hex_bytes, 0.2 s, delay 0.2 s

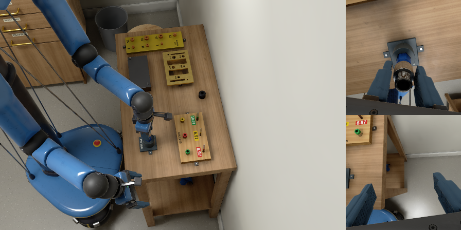R -135 1234 413, 51 84 20, 28 6 -96, 94. L -126 1294 670, 0 100 0, -23 0 -97, 37. Base. Camera 1398, -2 87 50, 100 2 0

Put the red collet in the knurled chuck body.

92D71995E8217D97AB6CF8117F46867D88687E59A8800800800
